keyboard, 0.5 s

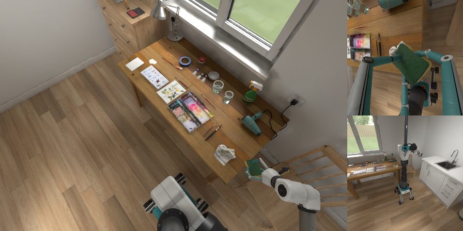R 445 991 183, -5 86 50, 7 50 -86, 39, tips 0 -15 199, 29 16 199, -27 14 199. Base. Camera 1966, -1 89 46, 100 1 0

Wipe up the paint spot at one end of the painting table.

> x15 B 0 76 0.0
